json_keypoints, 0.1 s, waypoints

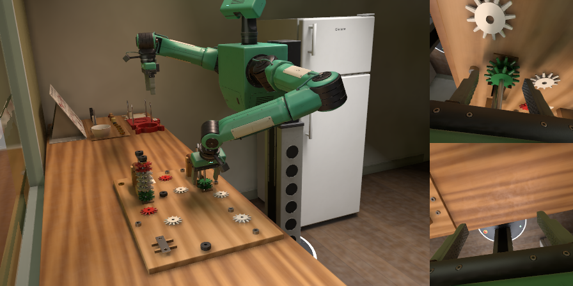R 494 -86 310, 0 0 -100, 0 -100 0, 110. L 410 409 58, 1 -45 -89, 100 6 -2, 70. Base. Camera 768 1620 580, -30 -91 -30, -94 33 -4
{"right": {"points": [493.8, -86.2, 430.0, 493.6, -21.4, 309.9, 493.5, -151.4, 310.1]}, "left": {"points": [408.6, 463.3, 165.4, 454.4, 411.6, 57.5, 364.9, 406.6, 59.2]}, "base": [0.0, 0.0, 0.000]}

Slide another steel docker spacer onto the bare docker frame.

{"right": {"points": [493.7, -86.5, 430.0, 493.6, -21.6, 309.9, 493.6, -151.6, 310.0]}, "left": {"points": [407.0, 475.2, 171.2, 453.9, 424.0, 63.6, 364.4, 417.9, 64.8]}, "base": [-0.1, 0.3, 0.000]}
